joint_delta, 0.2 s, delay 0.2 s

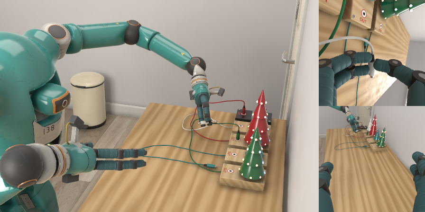R joints 37 63 22 89 -62 90 -145, 479 -351 324, 37 86 -35, 93 -33 17, 126, tips 0 -75 146, 12 74 147, -12 74 147. L joints 70 72 -69 80 -34 43 -83, 594 227 105, 34 -76 -55, 9 -56 83, 3, tips 0 11 129, 12 -8 130, -12 -10 131. Torso joints 471. Base. Camera 787 -1111 846, -23 86 -45, 96 27 1

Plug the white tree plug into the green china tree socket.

L337469628661461165284497t500480484i500516489m500518488 B500500500
